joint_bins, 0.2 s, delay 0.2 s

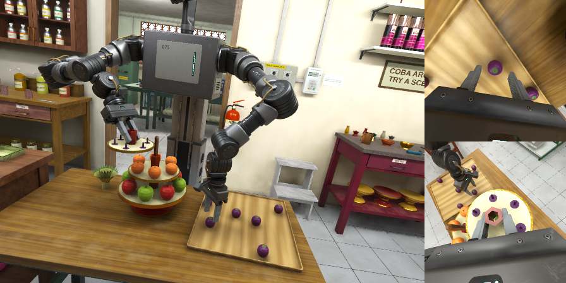R joints 64 26 -70 110 -61 -20 -97, 498 8 318, 19 64 -74, 96 -28 1, 29. L joints 73 37 -125 95 -45 -18 -80, 426 304 61, 0 0 -100, -72 -69 0, 59. Torso joints 876. Base. Camera 1208 440 578, -94 -20 -29, -25 96 13

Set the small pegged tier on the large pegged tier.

131 121 127 148 122 127 144 0 128 128 128 128 128 128 128 137 128 128 128 128
